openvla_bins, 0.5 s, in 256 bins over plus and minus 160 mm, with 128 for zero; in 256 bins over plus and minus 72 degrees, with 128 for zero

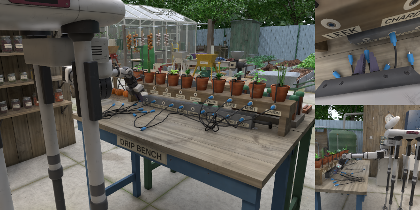R -112 -34 1613, 34 73 59, 75 17 -64, 13. Base. Camera 438, -1 -97 -26

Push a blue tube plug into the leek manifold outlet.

142 124 140 128 127 128 1 128 128 128
